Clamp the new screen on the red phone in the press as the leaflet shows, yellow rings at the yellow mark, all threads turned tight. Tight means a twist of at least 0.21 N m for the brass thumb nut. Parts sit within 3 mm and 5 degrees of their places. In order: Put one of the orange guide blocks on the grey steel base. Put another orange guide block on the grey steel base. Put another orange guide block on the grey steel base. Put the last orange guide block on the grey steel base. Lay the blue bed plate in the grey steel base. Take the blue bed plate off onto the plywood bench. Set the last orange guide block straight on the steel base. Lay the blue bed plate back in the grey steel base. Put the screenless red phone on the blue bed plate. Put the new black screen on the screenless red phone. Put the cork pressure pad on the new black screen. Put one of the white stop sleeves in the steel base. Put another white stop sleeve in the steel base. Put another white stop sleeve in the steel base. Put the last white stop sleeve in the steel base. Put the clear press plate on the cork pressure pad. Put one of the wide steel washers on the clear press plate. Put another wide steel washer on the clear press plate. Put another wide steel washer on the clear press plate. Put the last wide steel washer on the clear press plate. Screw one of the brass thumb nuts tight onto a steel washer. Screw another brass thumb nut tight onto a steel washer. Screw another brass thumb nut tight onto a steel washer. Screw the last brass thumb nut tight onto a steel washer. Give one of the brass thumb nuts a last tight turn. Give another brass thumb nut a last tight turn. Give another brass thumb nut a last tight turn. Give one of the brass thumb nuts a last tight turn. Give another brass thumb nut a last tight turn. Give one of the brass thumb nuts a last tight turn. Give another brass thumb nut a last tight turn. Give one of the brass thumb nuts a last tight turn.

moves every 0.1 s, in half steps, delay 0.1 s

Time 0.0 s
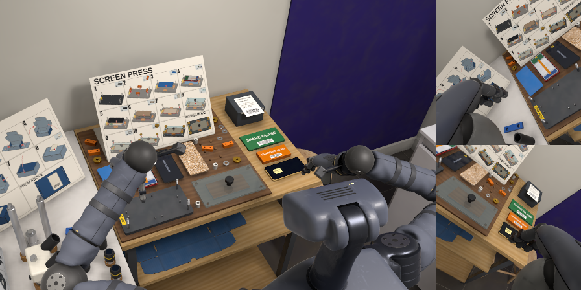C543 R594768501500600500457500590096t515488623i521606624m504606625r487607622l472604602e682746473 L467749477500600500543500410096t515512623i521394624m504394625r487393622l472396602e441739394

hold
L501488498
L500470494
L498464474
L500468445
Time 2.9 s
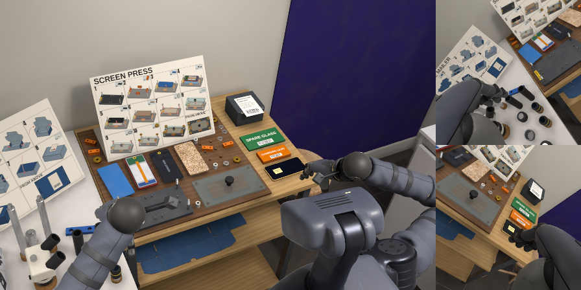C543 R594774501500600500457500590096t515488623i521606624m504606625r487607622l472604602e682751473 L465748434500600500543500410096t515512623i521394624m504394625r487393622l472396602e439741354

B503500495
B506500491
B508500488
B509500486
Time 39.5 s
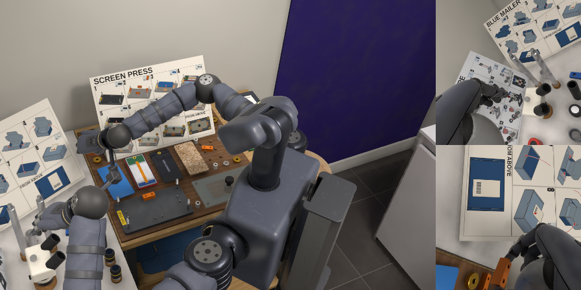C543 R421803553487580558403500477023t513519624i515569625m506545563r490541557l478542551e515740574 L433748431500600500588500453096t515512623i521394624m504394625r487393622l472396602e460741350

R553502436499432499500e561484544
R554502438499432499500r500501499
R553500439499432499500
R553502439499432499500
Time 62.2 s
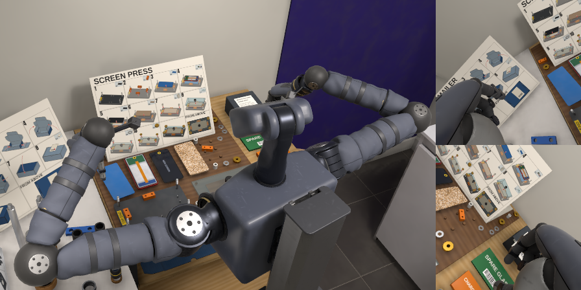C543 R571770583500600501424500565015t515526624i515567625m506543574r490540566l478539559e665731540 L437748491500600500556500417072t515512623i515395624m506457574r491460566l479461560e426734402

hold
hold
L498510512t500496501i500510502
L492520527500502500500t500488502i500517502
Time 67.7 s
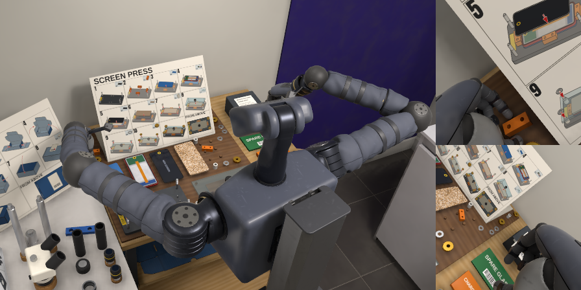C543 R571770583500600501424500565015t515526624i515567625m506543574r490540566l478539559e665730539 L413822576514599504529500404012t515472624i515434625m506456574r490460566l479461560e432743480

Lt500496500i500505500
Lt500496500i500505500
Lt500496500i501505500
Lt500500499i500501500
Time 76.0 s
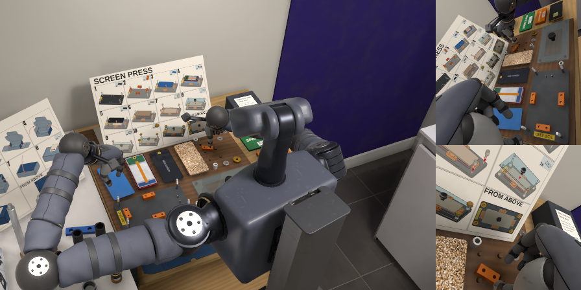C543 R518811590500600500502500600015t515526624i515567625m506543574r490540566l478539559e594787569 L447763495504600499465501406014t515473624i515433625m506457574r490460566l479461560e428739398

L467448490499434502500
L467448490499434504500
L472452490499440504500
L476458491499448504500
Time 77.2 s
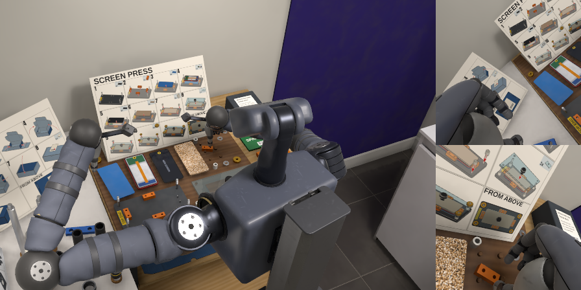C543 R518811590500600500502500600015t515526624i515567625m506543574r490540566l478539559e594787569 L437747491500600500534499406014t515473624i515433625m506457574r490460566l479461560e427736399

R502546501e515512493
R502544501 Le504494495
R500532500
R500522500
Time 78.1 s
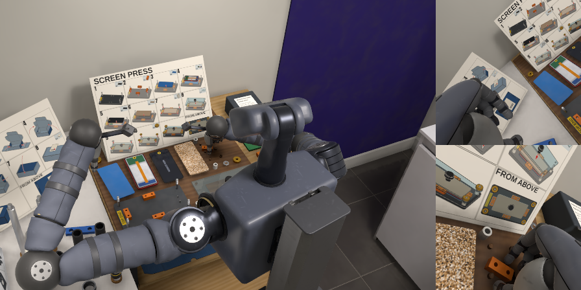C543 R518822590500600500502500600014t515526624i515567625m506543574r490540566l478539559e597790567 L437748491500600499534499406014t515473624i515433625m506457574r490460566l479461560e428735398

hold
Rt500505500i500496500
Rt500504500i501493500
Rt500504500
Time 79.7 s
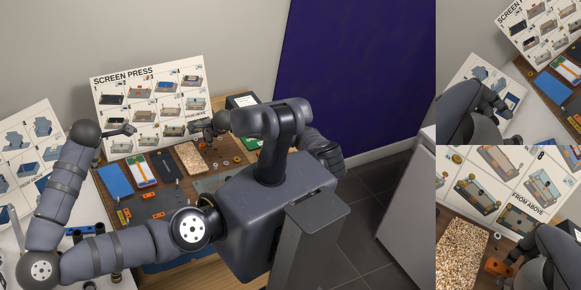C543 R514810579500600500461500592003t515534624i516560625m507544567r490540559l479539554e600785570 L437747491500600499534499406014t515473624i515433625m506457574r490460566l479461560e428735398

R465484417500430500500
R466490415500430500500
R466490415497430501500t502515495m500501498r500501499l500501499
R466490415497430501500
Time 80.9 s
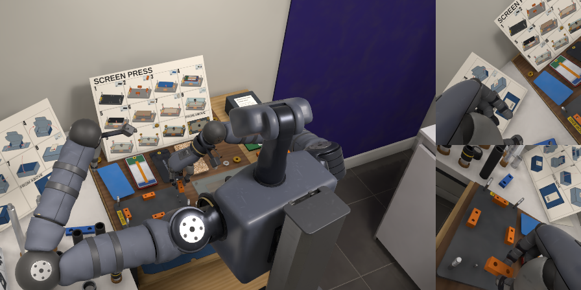C543 R493809528500600501406500467003t515534624i516560626m507545563r490542556l478542551e584783570 L437747491500600500534499406014t515473624i515433625m506457574r490460566l479461560e428735398

R495528490499476502500
R501516498497488501500
R502506501498496499500
hold
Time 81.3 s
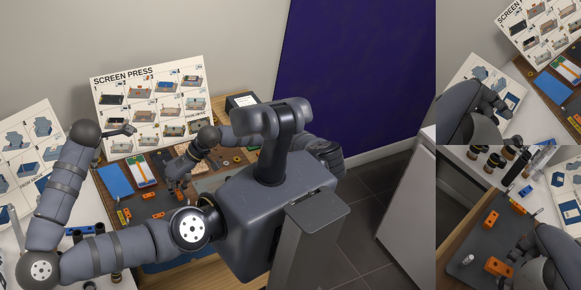C543 R493813527500600500410500456003t515534624i516560626m507545563r490542556l478542551e584784570 L437748491500600499534499406014t515473624i515433625m506457574r490460566l479461560e428735398

hold
hold
R500504500499504502500
R502510501499508502500
R502512501499506502500
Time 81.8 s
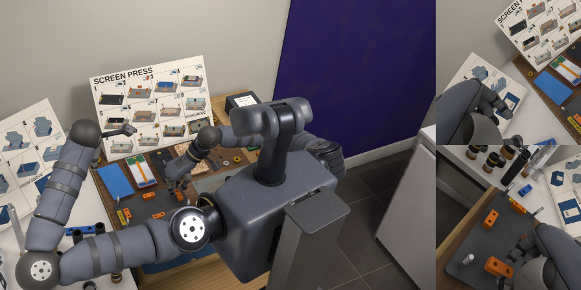C543 R493814527499600499409499459003t515534624i516560626m507545563r490542556l478542551e585785569 L437748491500600499534499406014t515473624i515433625m506457574r490460566l479461560e428735398

R500512500
R500512500
R500512500
R500510500
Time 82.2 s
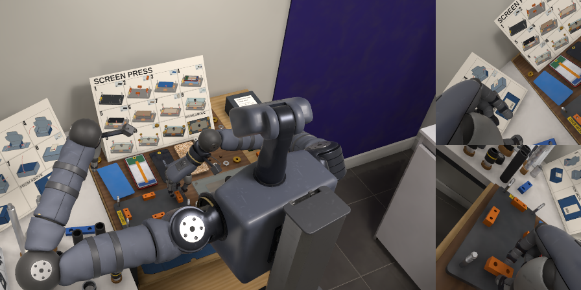C543 R493816527499600499409498459003t515534624i516560626m507545563r490542556l478542551e586786569 L437748491500600499534499406014t515473624i515433625m506457574r490460566l479461560e428735398

R500510500
R500510500
hold
R500502500
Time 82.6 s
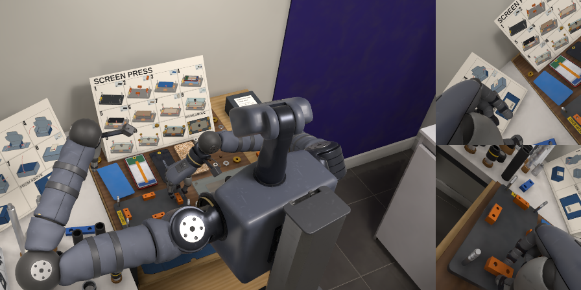C543 R493818527498600499409498459003t515534624i516560626m507545563r490543556l478542551e587787568 L437748491500600499534499406014t515473624i515433625m506457574r490460566l479461560e428735398

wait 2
Rt501510497i501490497r500501500
Rt500503499i500497499r500501500
Rt500499500i500501500r500499500
Rt500498500i500502500r500499500
Rt500497500i499503500
Rt500495500i499505500m500500501
Rt500494500i499507500m500501503r500499504l500499501
Rt500493500m500500505l501498505
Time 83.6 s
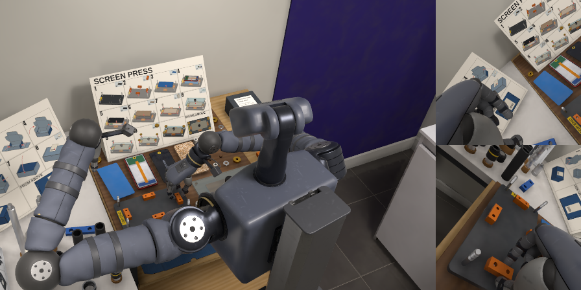C543 R493818527498600499409498459010t515530624i515565625m507545564r490541556l478542551e587787568 L437748491500600500534499406014t515473624i515433625m506457574r490460566l479461560e428735398

Ri500505500m500499504r500499508l500498504
Rt500495501m500497506l501498506
hold
Rt500502500i500497499m499500505r500500503l501499504
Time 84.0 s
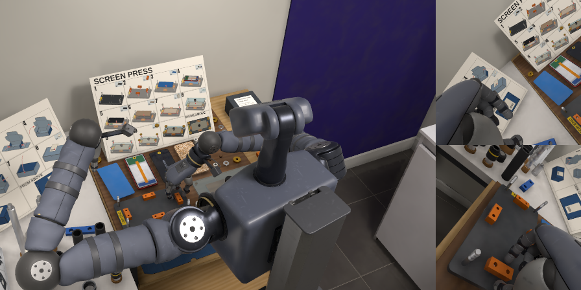C543 R493818527498600499409498459015t515526624i515569625m507543571r490540564l478539557e587787568 L437748491500600500534499406014t515473624i515433625m506457574r490460566l479461560e428735398

Rt500508498i501490498m500501501r500500499l501500501
R500500500t501514497i502485497m500500498r500500497l501501498
R500496500t501513497i502487497m500500497r500500497
R500482500t501509498m500500497r500500497l501500497
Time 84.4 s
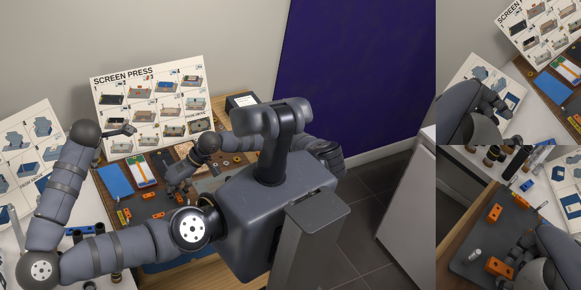C543 R493818527499600499409498459003t516533623i516560624m507543570r490540563l479540557e586787568 L437748491500600499534499406014t515473624i515433625m506457574r490460566l479461560e428735398

R499466504500502500500t500500501i499500500m500500497r500500497l500500498
R490452515500504500500t500495501i499505501m500500497l500500498
R481444529502504501500m500501499r500501499l500501500
R466448551504504501500t500498500i500502501m500500502r500501502l500500502
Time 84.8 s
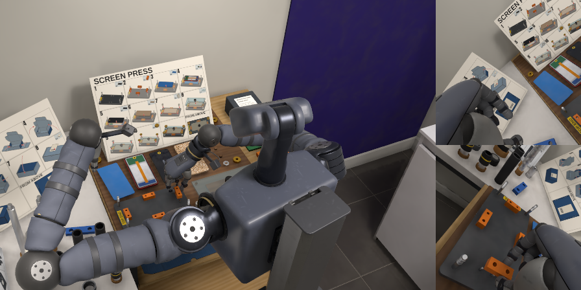C543 R491809530498600500408498461009t515530624i516563625m507543567r490540560l479540554e584782571 L437747491500600500534499406014t515473624i515433625m506457574r490460566l479461560e428735398

R455458571504506501500t500498500i500502500m500500504r500500503l500500503
R449470579502506501500t500498500i500502500
R448480583502506501500r500500502l500500502
R448486583504506501500m500500502r500500502l500500502
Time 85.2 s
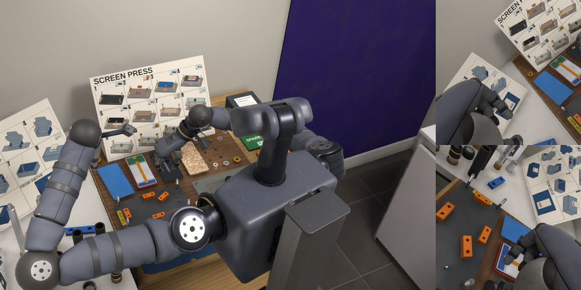C543 R480802546498600502406499465012t515528624i516566625m507543571r490541563l479540557e577776573 L437748491500600499534499406014t515473624i515433625m506457574r490460566l479461560e428735398

R448488581504506501500m500500502r500500502
R453496574504506501500m500500502r500500502
R460504562m500500502
R474514541503504503500l501499501
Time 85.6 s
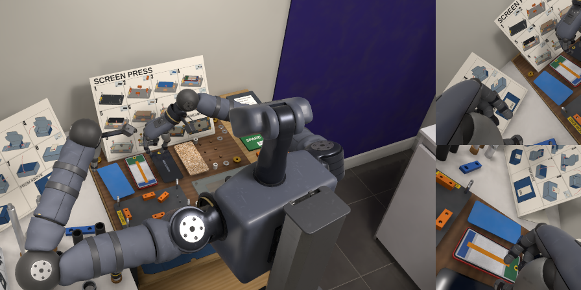C543 R470801562498600504405499468013t515527624i516567625m507543573r490541566l478540559e570773572 L437748491500600499534499406014t515473624i515433625m506457574r490460566l479461560e428735398

R485520522
hold
R499504502
hold
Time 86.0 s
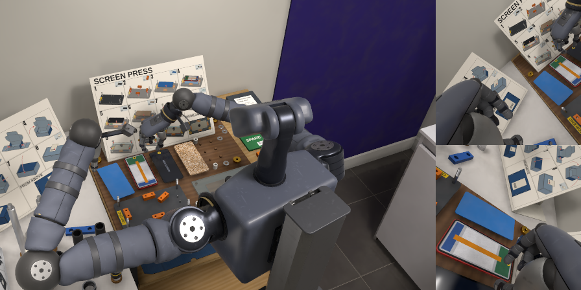C543 R468803565497600505405498470013t515527624i516567625m507543574r490541566l479539560e569773571 L437748491500600499534499406014t515473624i515433625m506457574r490460566l479461560e428735398

hold
B500500502
B500500512
B500500530
B500500547
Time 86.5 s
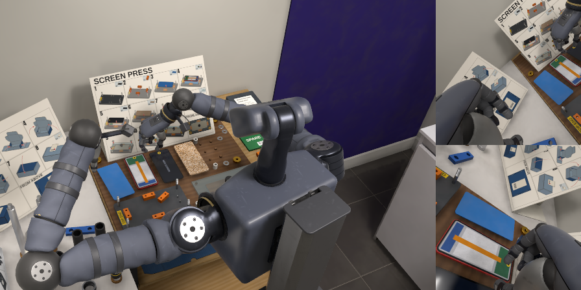C543 R465804564496600505405498468013t515527624i516567625m507543574r490541566l479539560e564774572 L436747489500600499536499407014t515473624i515433625m506457574r490460566l479461560e430734393

R496498494 L498500495 B500500557
L498500495 B500500558
B500500551
B500500536
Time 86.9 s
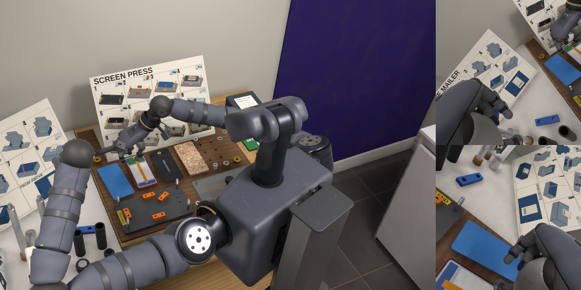C543 R448803546496600504412498452013t515527624i516567625m507543574r490541566l479539560e544774571 L431748468501600500551499414014t515473624i515433625m506457574r490460566l479461560e442735373

R502500504 B500500517
R504500505 L503500507
hold
hold
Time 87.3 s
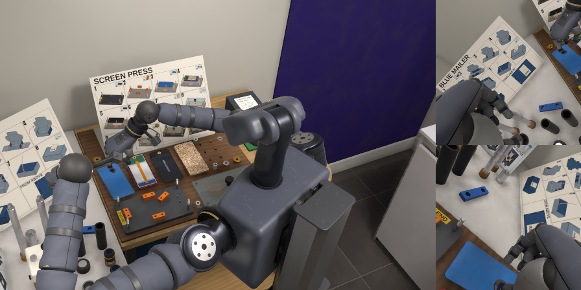C543 R444803541496600504414498448013t515527624i516567625m507543574r490541566l479539560e541773571 L431748462501600500555499416014t515473624i515433625m506457574r490460566l479461560e444734370

hold
L499500497
hold
hold
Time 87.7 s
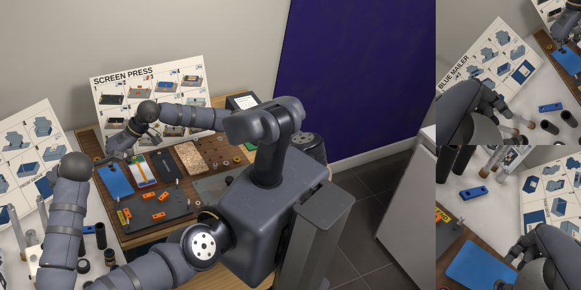C543 R444803541495600504414498449013t515527624i516567625m507543574r490541566l479539560e541774571 L431748462501600500555499416014t515473624i515433625m506457574r490460566l479461560e444735370

hold
Rt500496501i500505501m499500503
Rt499486503i501514503m499504520
Rt500474502i503528502m498524542
Rt500470499i505528499m497547546
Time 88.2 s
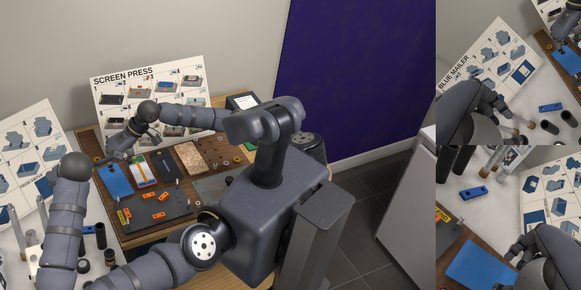C543 R444803541496600504414498449035t515514627i516581628m505547595r490541566l479539560e541774571 L431748462501600500555499416014t515473624i515433625m506457574r490460566l479461560e444735370

Rt501477497i506524496m500558530
Rt500484497i506513497m502543510
Rm503519500
Rm501507499
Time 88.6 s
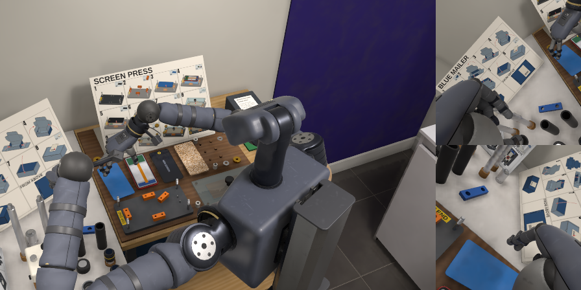C543 R444803541496600504414498449096t515489623i523604625m506604625r490541566l479539560e541774571 L431748462501600500555499416014t515473624i515433625m506457574r490460566l479461560e444735370

Rt500502501i500499501m501499500
R496504507t500509501i500493501m500494500
R484510516t500508501i500493501m500489500
R471520529i500491500m500495500
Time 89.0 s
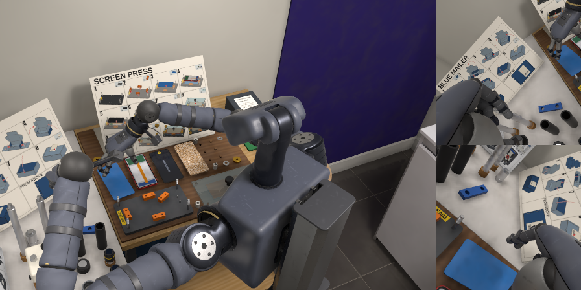C543 R443804543496600504414498449089t515494624i524597627m506599625r490541566l479539560e540774570 L431748462500600500555499416014t515473624i515433625m506457574r490460566l479461560e444735370

R459530543m500495500
R459530543500498500500i500498498
R468522534
R481512518t500500499
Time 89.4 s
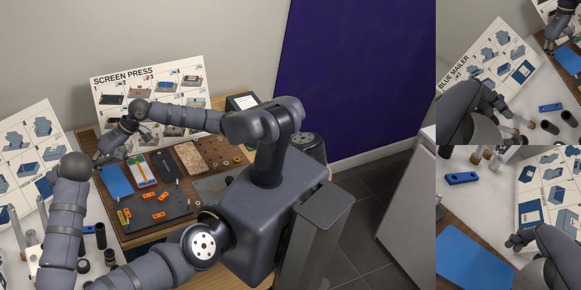C543 R435810551496600503415498448081t515497625i524593625m506594625r490541566l479539560e534773566 L431748462500600500555499416014t515473624i515433625m506457574r490460566l479461560e444735370

R493506507m500499500
Rt500506501i500497500m500497500r500500499l500501499
Rt500502500i500501500m500500501r500499500l500501500
Ri500501500m500501500
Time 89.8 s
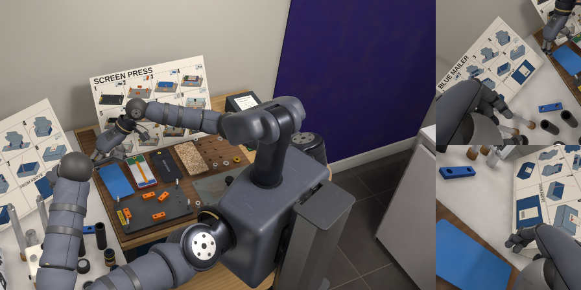C543 R434811552496600504415498448077t515501625i524592625m506592625r490540565l479539559e533773565 L431748462500600500555499416014t515473624i515433625m506457574r490460566l479461560e444735370

R500518500r500500501
R500546500
R500554500l500499500
R500540500
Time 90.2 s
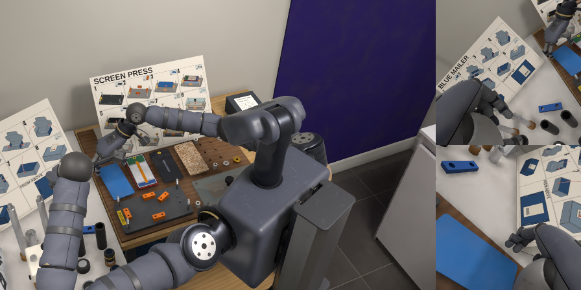C543 R434818552496600504415498448079t515500625i524594625m506594625r490540566l479539560e534776564 L431748462500600500555499416014t515473624i515433625m506457574r490460566l479461560e444735370

R500524500500502500500
R500514500
hold
hold
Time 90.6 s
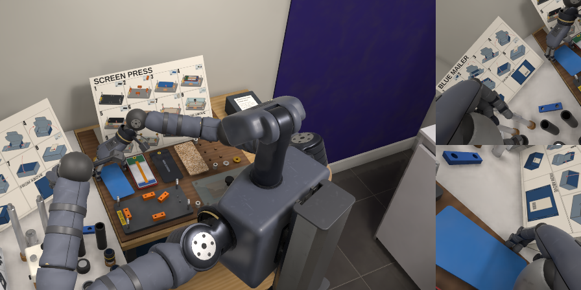C543 R434822552496600504414498448080t515499624i524594625m506594625r490540566l479539560e534778563 L431748462500600500555499416014t515473624i515433625m506457574r490460566l479461560e444735370

hold
R502500501t500501500
R502496501
hold
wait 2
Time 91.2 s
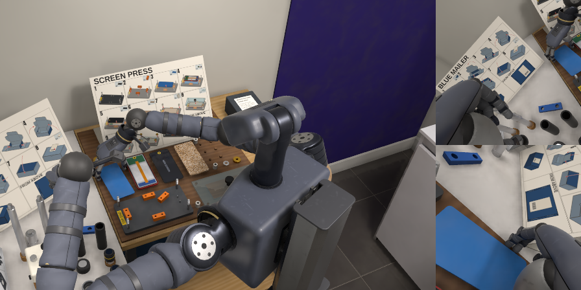C543 R434821552496600504414498448079t515500624i524594625m506594625r490540566l479539560e534777563 L431748462501600500555499416014t515473624i515433625m506457574r490460566l479461560e444735370

Rt500504500i500496500m500496500
Rt500505500i500495500m500495500
R500500500i500495500m500495500
Rt500504500i500495500m500495500
Ri500498500m500499500
Rt500511501i500496501m500496500r500500498l500501498
Rt501518500i500493501m500493500r500500497l501500497
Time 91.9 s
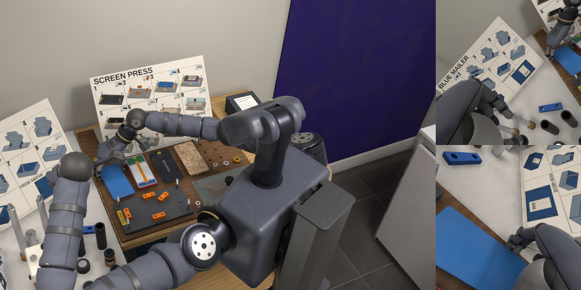C543 R434821552496600504414498448071t515503624i524589625m506590625r490540566l479539560e534777563 L431748462501600500555499416014t515473624i515433625m506457574r490460566l479461560e444735370

Rt501519499i499491500m500492499
Rt501517499m500491499r500500497l501501497
R500494500r500500497l501501497
R500488500
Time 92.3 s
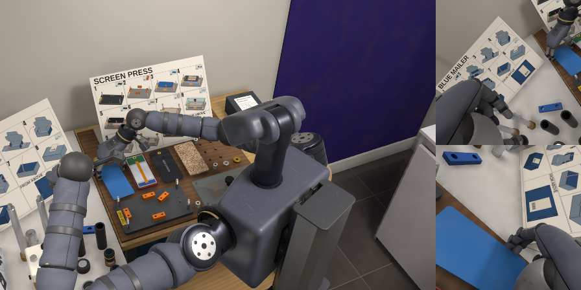C543 R434821552496600504414498448069t515505625i523589625m506589625r490540563l479540556e534777563 L431748462501600500555499416014t515473624i515433625m506457574r490460566l479461560e444735370

R500476500r500500497l500500498
R503466499500504500500
R507448497500522500500r500500497l500500498
R516434491497542501500e528482531
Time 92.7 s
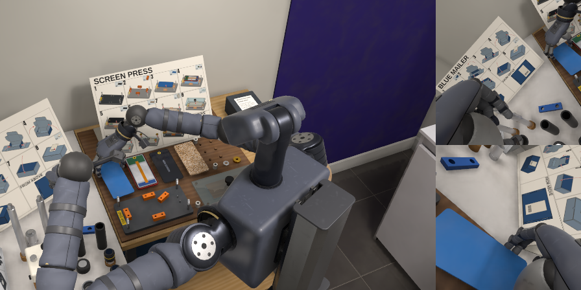C543 R434815552496600504413498451069t515505624i523589625m506589625r490540559l479540554e535775566 L431748462501600500555499416014t515473624i515433625m506457574r490460566l479461560e444735370

R537434477496554502500
R559442462496560502500r499501498l500501499
R574466451494564501500
R581484448494566501500
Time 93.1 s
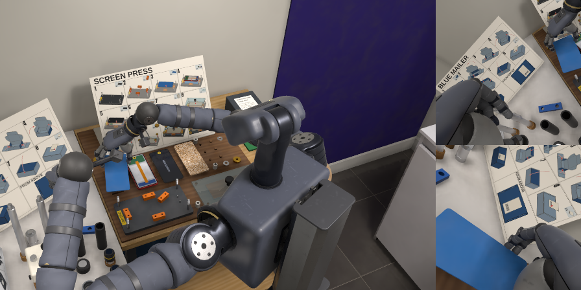C543 R443802546496600503401496490069t515505624i523589625m506589625r490540557l479540552e544775572 L431748462501600500555499416014t515473624i515433625m506457574r490460566l479461560e444735370

R584498446496566499500i500492500r500502499l500501499
R584500446497566501500
R583502445496566502500
R582502446498564503500
